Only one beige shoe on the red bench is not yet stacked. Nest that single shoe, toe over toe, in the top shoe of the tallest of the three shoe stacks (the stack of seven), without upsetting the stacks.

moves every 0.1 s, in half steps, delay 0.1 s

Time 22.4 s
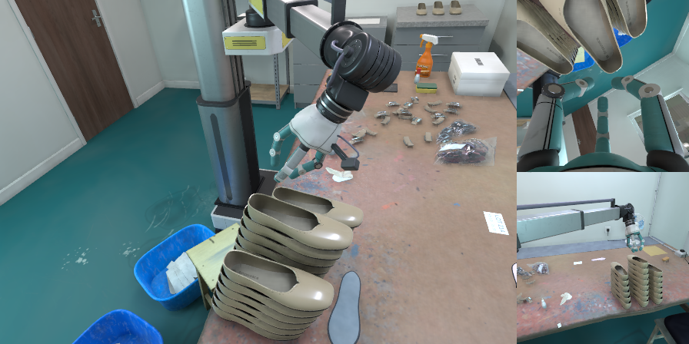C537 R503593373444583508418446482033t500475647i521512646m479512646e531542394

R498498579t500489500i510506500m490506500
R496500594t500489500i510506500m490506500
R496500604t500489500i510506500m490506500
R497500609t500489500i510506500m490506500
R497500606t500492500i508504500m492505500
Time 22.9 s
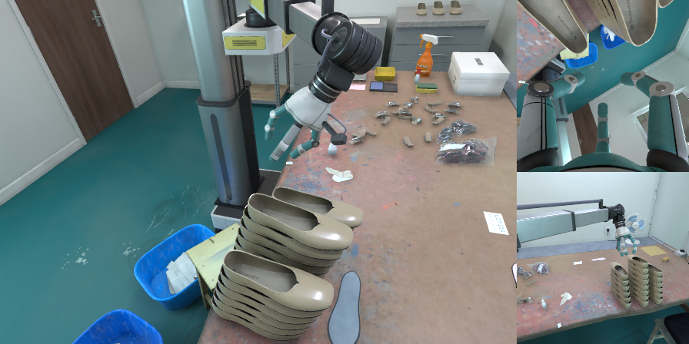C537 R502593396444583507418446482067t500458647i536521647m464521647e530542419

R498500589i505503500m495503500
R499500566
R500500539
R499500520
R498500508
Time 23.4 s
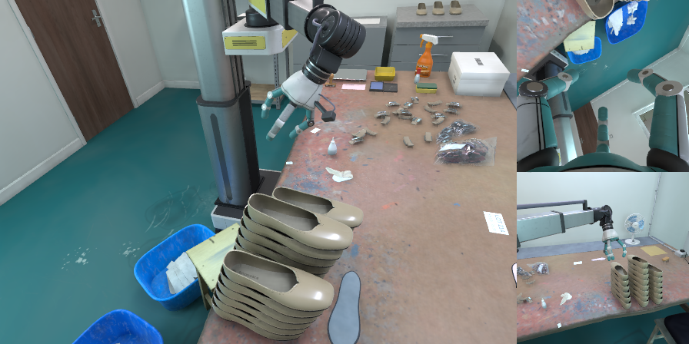C537 R501593414444583507418446482080t500452647i542524647m458524647e529542434

hold
hold
hold
hold
hold
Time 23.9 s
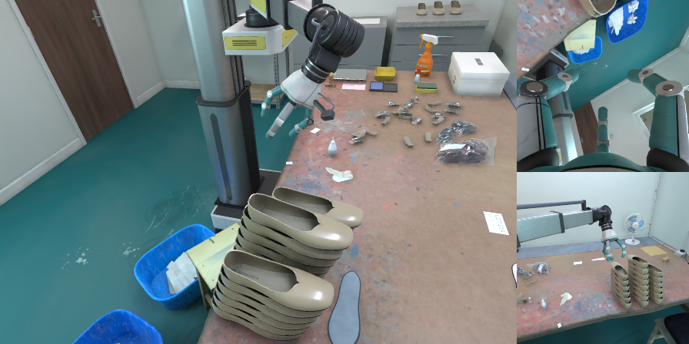C537 R501593415444583508418446482080t500452647i542524647m458524647e529542435

hold
hold
hold
hold
hold
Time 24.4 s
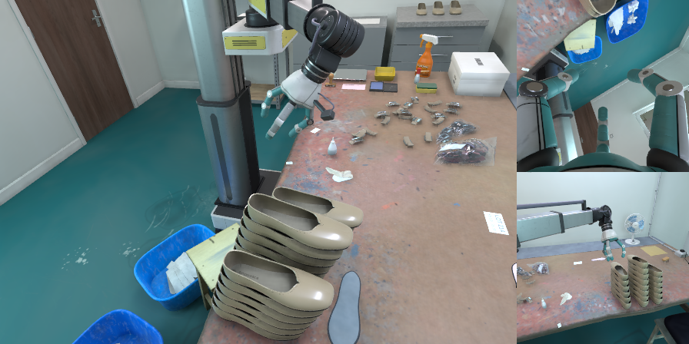C537 R501593415444583508418446482080t500452647i542524647m458524647e529542435

done
